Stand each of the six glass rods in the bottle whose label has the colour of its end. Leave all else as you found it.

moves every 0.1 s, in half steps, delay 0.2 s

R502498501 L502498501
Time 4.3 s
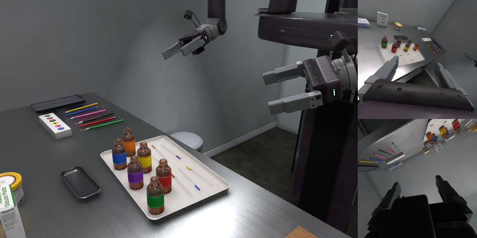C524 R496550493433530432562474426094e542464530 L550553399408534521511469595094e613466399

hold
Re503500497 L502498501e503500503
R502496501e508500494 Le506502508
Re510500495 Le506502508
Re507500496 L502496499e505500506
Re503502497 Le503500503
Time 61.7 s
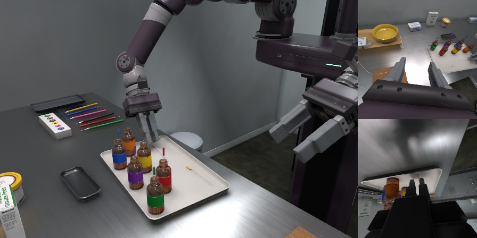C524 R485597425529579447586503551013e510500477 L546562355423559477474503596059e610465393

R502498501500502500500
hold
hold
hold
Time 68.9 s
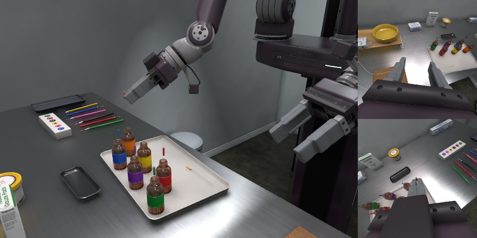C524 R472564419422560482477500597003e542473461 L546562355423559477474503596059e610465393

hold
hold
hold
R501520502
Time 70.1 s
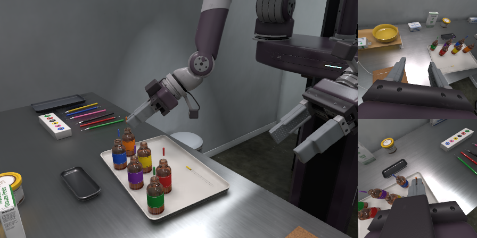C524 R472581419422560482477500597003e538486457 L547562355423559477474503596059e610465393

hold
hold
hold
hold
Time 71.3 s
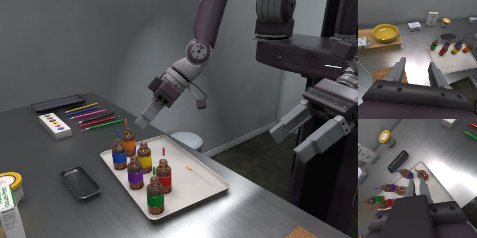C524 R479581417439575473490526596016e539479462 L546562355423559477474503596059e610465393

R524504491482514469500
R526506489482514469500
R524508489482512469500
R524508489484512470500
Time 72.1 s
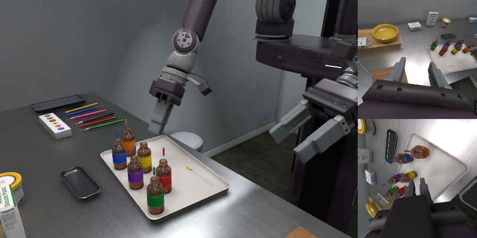C524 R490584411471588462528546584016e536479464 L547562355423559477474503596059e610465393

R523512486485512468500
R523512486487512469500
R522512488489512467500
R522510488489512467500
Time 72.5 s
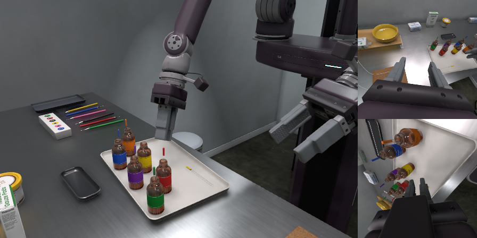C524 R495587408488588455547545575016e533482464 L546562355423559477474503596059e610465393

R523512486489512467500
R523512486490512465500
R523512486492512464500
R521512486492510464500
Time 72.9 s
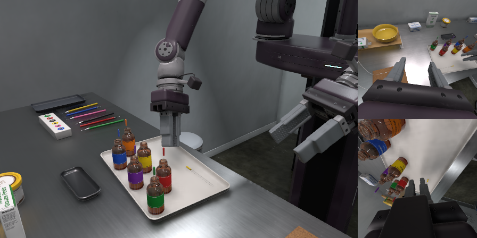C524 R500590404506586449565536567016e529487464 L547562355423559477474503596059e610465393

R522514488492508464500
R522514488494508465500
R522512488496506465500
R522512488498506464500
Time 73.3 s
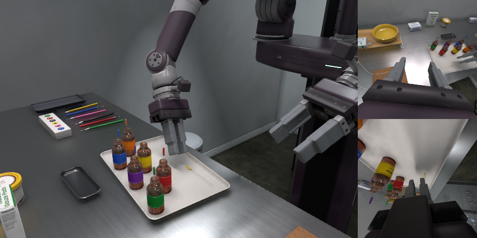C524 R504593401524579444577520561016e524495463 L546562355423559477474503596059e610465393

R524512489499504468500
R524512489499500477500
R515506492498500487500
R507502498
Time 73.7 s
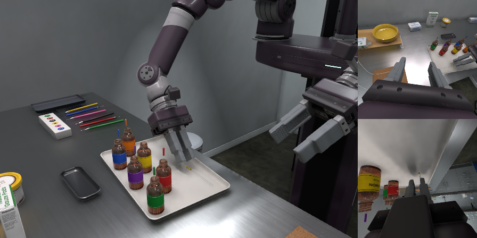C524 R510597398541571443581500559016e521504461 L546562355423559477474503596059e610465393

hold
hold
hold
R505502504
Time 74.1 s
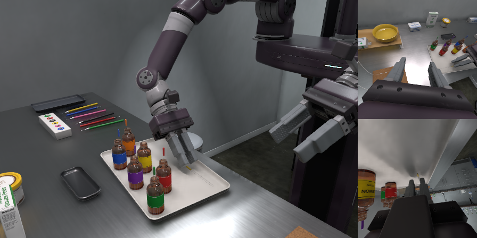C524 R510597397542570442581500559016e521505461 L547562355423559477474503596059e610465393

R508506507
R506508506499498502500
R503510503
hold
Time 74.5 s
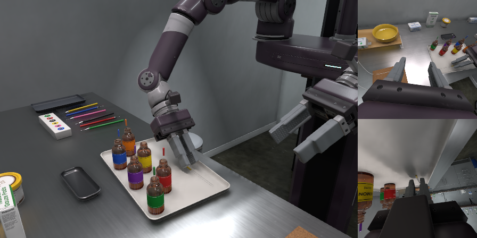C524 R511598398542570442581500559016e521505461 L546562355423559477474503596059e610465393

R502502501
hold
R501500502500500500484
hold
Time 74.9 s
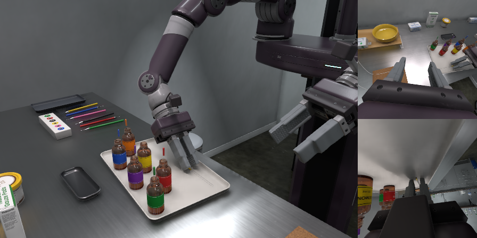C524 R511599398542570443581500559016e521507461 L546562355423559477474503596059e610465393

hold
hold
hold
hold
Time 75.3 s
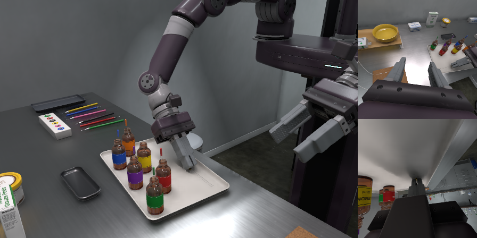C524 R511599398542570443581500559003e521507461 L546562355423559477474503596059e610465393

R497488503495496511500
R493478502491490522500
R493470504489488528500
R494470505489486530500
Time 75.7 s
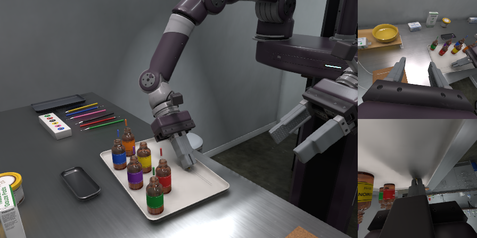C524 R510597398538572441578509562003e522503462 L546562355423559477474503596059e610465393

R493468504490486533500
R491468503492486533500
R488468505492486533500
R490466505494486534500
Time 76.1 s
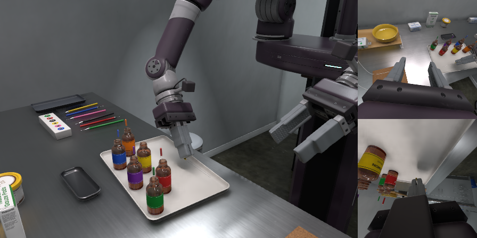C524 R508590399525575439565534568003e525494463 L546562355423559477474503596059e610465393

R490466505496486532500
R488466505498486533500
R488468505498486533500
R489466503500486534500
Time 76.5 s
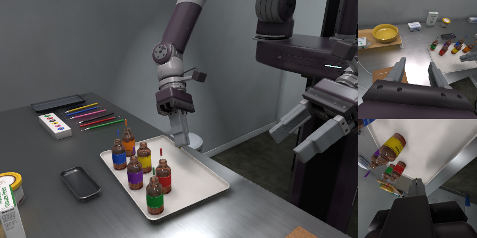C524 R505584400513578438549549572003e530486465 L546562355423559477474503596059e610465393

R488468505502486534500
R488470505502486534500
R486470504503486532500
R486470504505486533500
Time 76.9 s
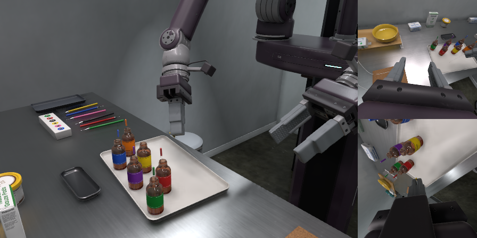C524 R502577401500580439526559577003e535479467 L546562355423559477474503596059e610465393

R486472504507486533500
R486470504509486532500
R487472502509484532500
R485474502509484532500
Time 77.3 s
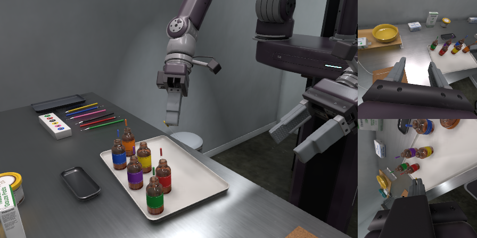C524 R499571401486581442503558581003e540474469 L546562355423559477474503596059e610465393

R484476504512486531500
R486478504513486531500
R484478504513486531500
R484480504514486529500
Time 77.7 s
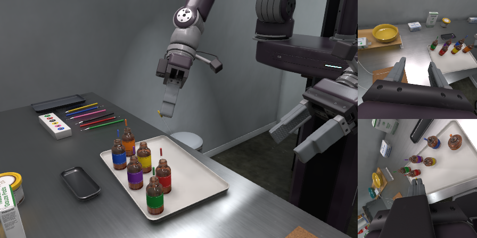C524 R495566401473580447480549584003e544471469 L546562355423559477474503596059e610465393

R485482502516486530500
R485486502517488532500
R485488502516488530500
R485490502517488528500
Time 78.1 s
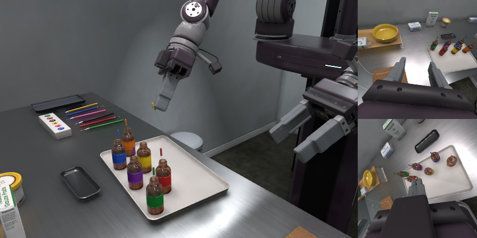C524 R492563401460578452461532586003e546469468 L546562355423559477474503596059e610465393

R483492501518488531500
R485494500518488531500e504504478
R484498497517492526500e500508481
R483500495514494521500e498512480
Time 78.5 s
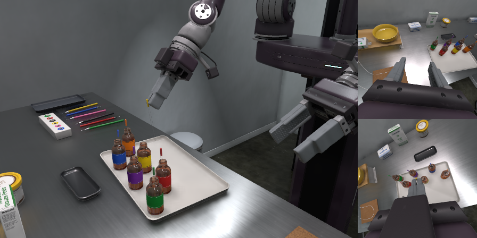C524 R488561401448574458448511585003e547468464 L546562355423559477474503596059e610465393

R489500497507496512500
R496500501501500504500
hold
R501498502
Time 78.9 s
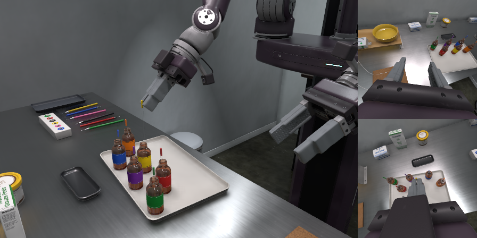C524 R485562400441571461445500584003e546470462 L546562355423559477474503596059e610465392

hold
hold
R499500502
R498502501
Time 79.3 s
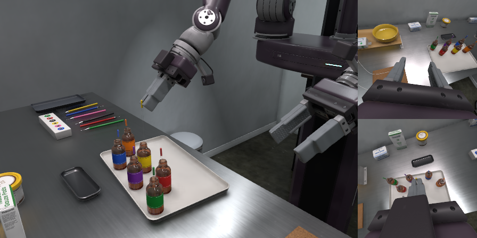C524 R485562400441571461445500584003e546470461 L547562355423559477474503596059e610465392

R498504501
R498506499
R499508502
R501508502
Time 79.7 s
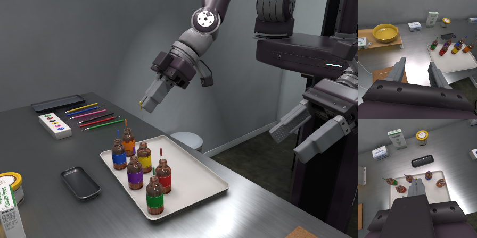C524 R485563400441571462445500584003e546471461 L547562355423559477474503596059e610465392

R501506502
hold
hold
hold
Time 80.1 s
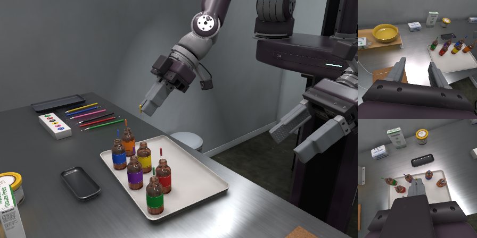C524 R485565400441571461445500584003e546472461 L547562355423559477474503596059e610465392

R501520502
R503544503
R501558502
R501558502
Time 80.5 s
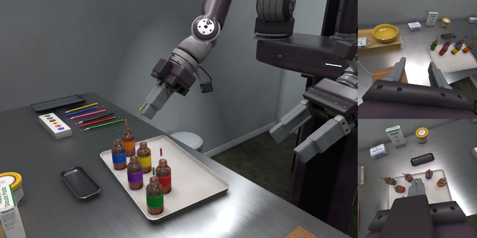C524 R485569400441571462445500584003e545476460 L547562355423559477474503596059e610465392

R501546504
R503530503
R503514503
R501504502500498500513
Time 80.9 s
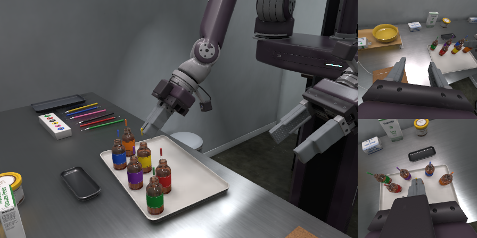C524 R485580400441571462445500584003e544485458 L546562355423559477474503596059e610465392

hold
R501500502500500500500
hold
hold
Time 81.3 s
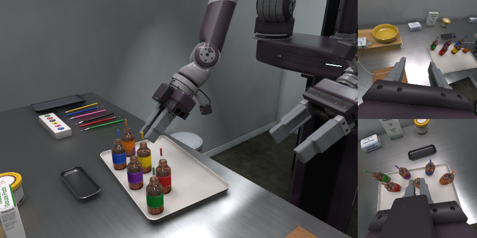C524 R485581400441571461445500583016e544485458 L547562355423559477474503596059e610465392

hold
R510488516502500499500
R518478531506498500540
R518468551510496503540
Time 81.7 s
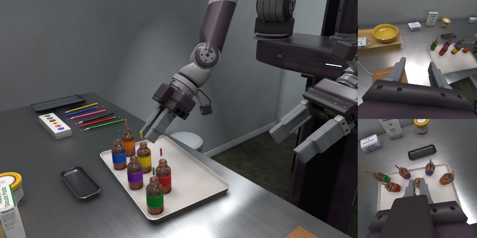C524 R485580401442572462445499583016e544484459 L546562355423559477474503596059e610465392

R512462571511496505540
R502462582508496507500
R493466586505498506500
R488470586500502506500
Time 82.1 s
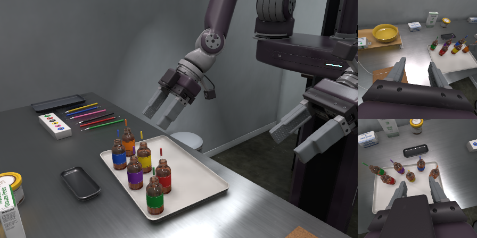C524 R488573414440572464442492581060e547475467 L547562355423559477474503597059e610465392

R485472585496504507500e516486563 Le496500499
R480472586493504508500
R480472586491506508500
R478472585489506509500e507486552
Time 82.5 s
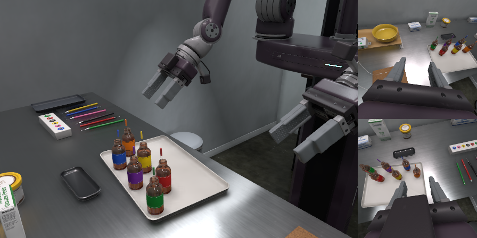C524 R484567432436568463443492582060e550471481 L546562355423559477474503596059e609465392

R481476578488506511500e495482538 Le501504502
R486480560489506509500e492484525
R491486543492506506500e493488517
R497490524e494492506 Le501502502
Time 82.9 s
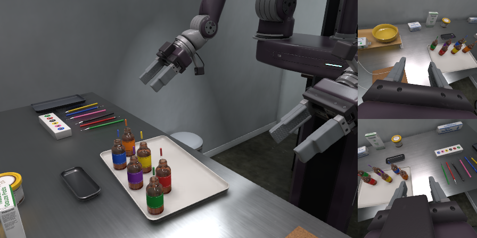C524 R480561448431560460447495585060e551467490 L546562355423559477474503596059e610465392

hold
R501498502
hold
hold
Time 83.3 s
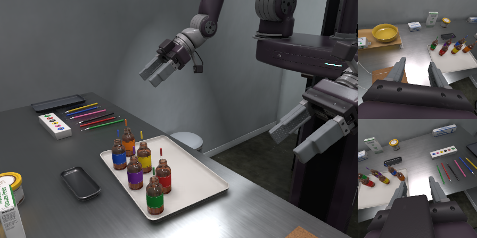C524 R479560451429559460448496586060e550466491 L546562355423559477474503596059e610465393

hold
hold
hold
hold
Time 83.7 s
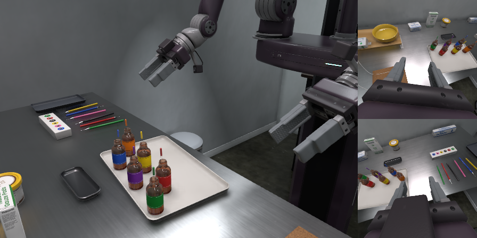C524 R479560451429559460448496586060e550466491 L546562355423559477474503596059e610465393

hold
hold
hold
hold
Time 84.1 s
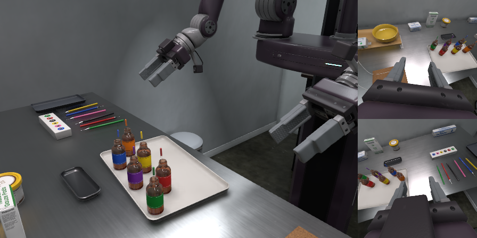C524 R479560451429559460448496586060e550466491 L546562355423559477474503596059e610465393

hold
hold
hold
hold
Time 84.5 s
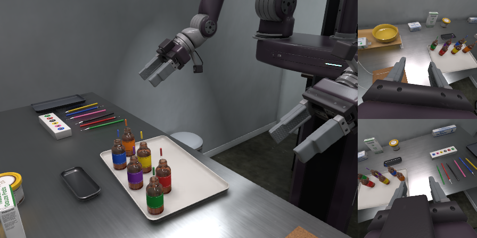C524 R479560451429559460448496586060e550466491 L546562355423559477474503596059e610465393

hold
hold
hold
hold
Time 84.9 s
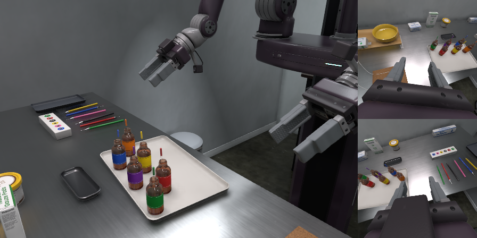C524 R479560451429559460448496586060e550466491 L546562355423559477474503596059e610465393

done
